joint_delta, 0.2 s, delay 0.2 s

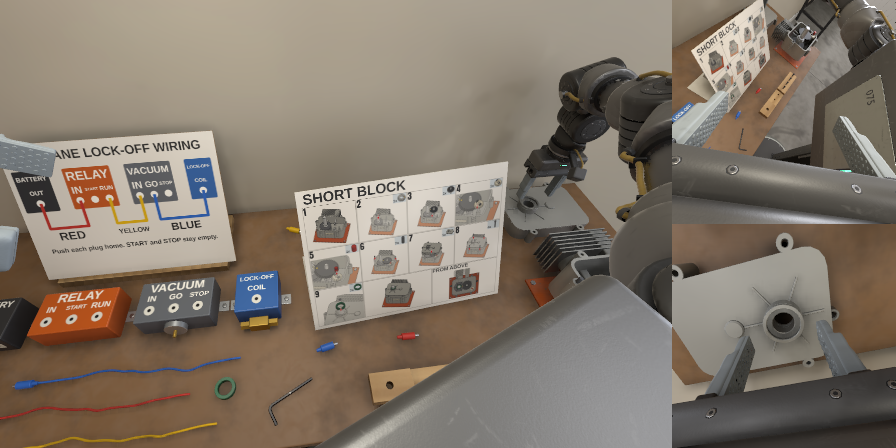R joints 82 66 -111 36 -69 21 86, 411 -761 94, 0 0 -100, 36 93 0, 66. L joints 96 39 -38 132 -65 35 -46, 331 69 544, -13 -81 -56, -97 -3 26, 110. Torso joints 791. Base. Camera 118 -36 683, 57 -30 -77, -47 -88 0

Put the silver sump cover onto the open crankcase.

R452483465490571546534500 L499500500501500500500500 B500500500
